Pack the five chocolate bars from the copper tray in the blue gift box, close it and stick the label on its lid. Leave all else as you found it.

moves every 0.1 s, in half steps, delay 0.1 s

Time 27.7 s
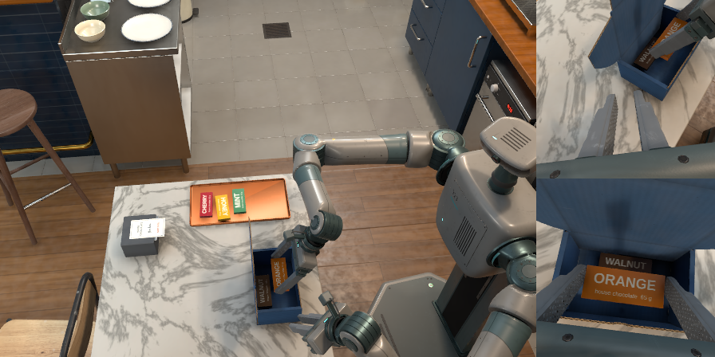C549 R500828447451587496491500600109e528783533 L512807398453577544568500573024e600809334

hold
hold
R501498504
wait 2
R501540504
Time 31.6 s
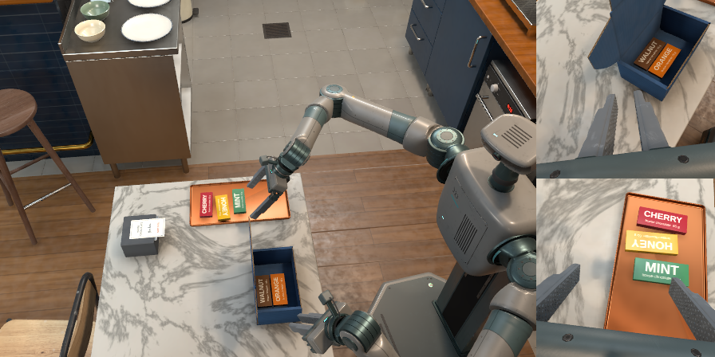C549 R477835526445583494489500599124e557788605 L512807398453577544568500573024e600808334

R473530585
R485516549
hold
hold
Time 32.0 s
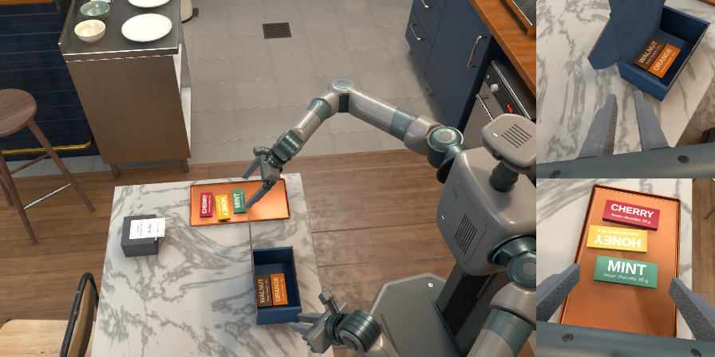C549 R472840539444582494489500599124e563789610 L512807399453577544568500573024e600808334

hold
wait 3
R503496497
hold
R503496497
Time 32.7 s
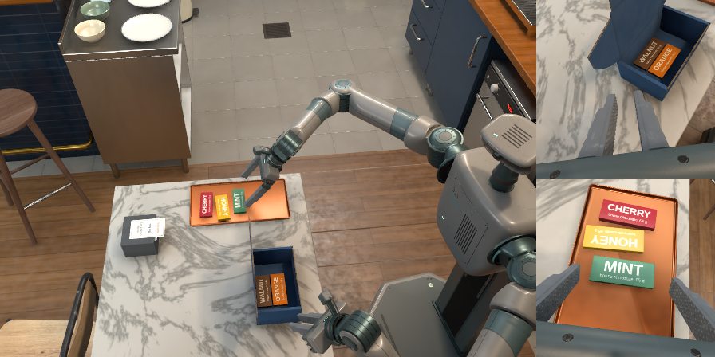C549 R472840539443582494490500599124e563790610 L512807399453577544568500573024e600808334

hold
hold
hold
R476534495
R453566493
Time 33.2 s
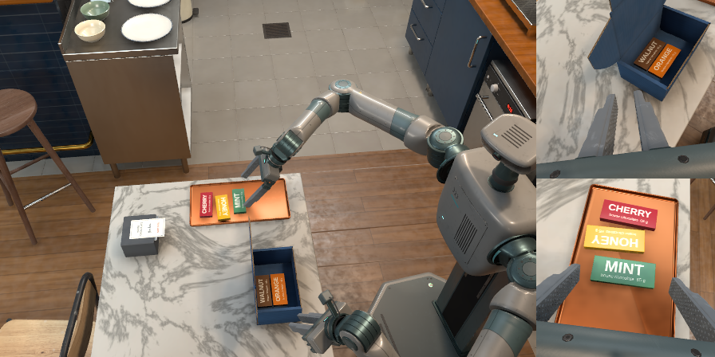C549 R472841539443582494490500599124e562790610 L512807399453577544568500573024e600808334

R449578492
R459560493
R479534497
R491512498
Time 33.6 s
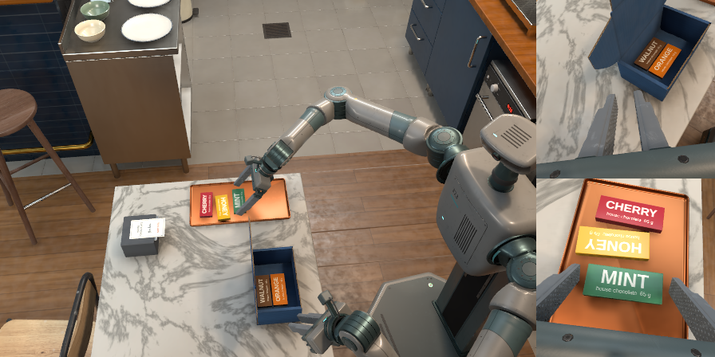C549 R464852538444582494490500599124e559795606 L512807399453577544568500573024e600808334

hold
R500500500500498502482
hold
R502498500500500500500
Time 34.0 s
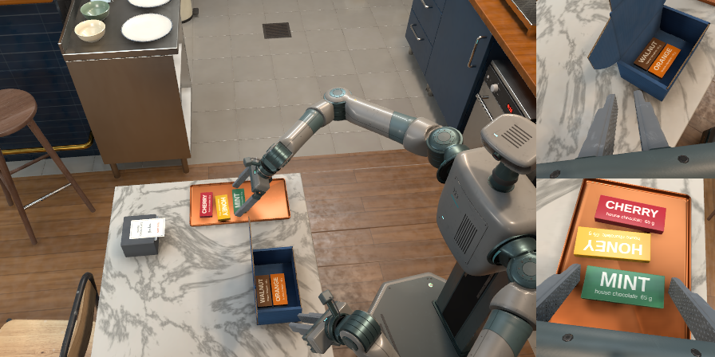C549 R464852538443582494489500599109e559795606 L512807398453577544568500573024e600808334

hold
R504492499
R503466497
R507434488
R524420463
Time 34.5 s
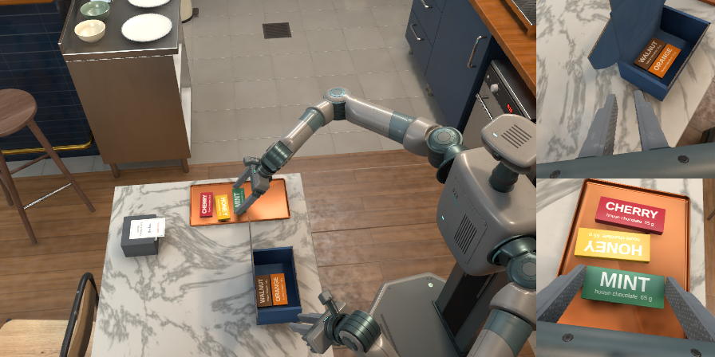C549 R464849537443582494489500599109e558794606 L512807399453577544568500573024e600808334

R541422433e474472477
R556438408
R563448394
R568456387500502500500
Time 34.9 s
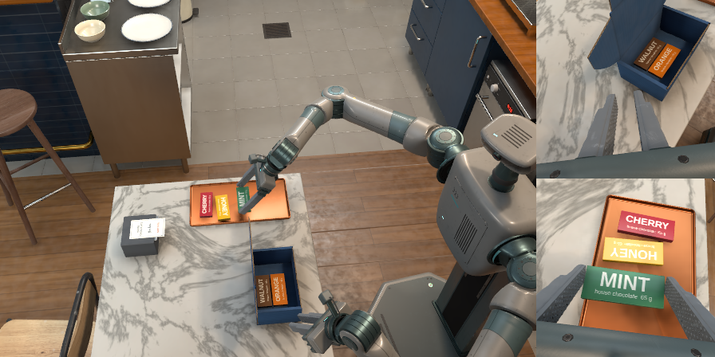C549 R471838525443582494489500599109e554790601 L512807398453577544568500573024e600808334

R568460387
R567462385
R567462383e443488415
R559466379
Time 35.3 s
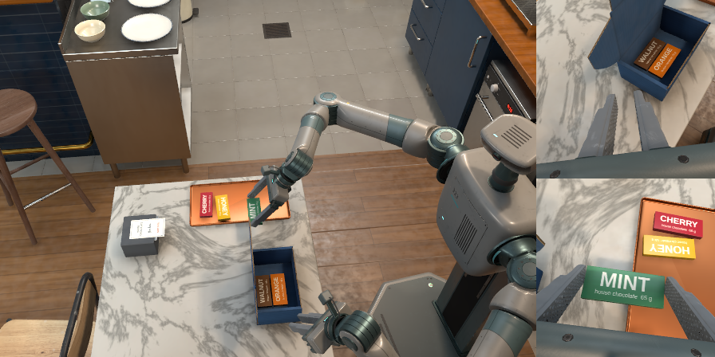C549 R482832506443582495490500600109e545790590 L512807398453577544568500573024e600808334

R553470376
R541478371
R532484367
R521490363
